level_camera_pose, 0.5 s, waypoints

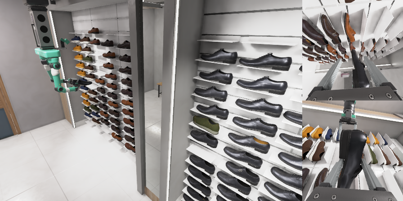R -1137 776 2528, -19 -8 98, 1 -100 -8, 54. L -1228 802 2679, 99 -1 -14, -1 -100 0, 71. Base. Camera 2041, 0 39 92, 100 0 0
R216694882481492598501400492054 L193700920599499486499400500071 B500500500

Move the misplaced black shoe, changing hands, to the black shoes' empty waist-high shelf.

R221702870441499581500400499045 L200703900587500450500400500071
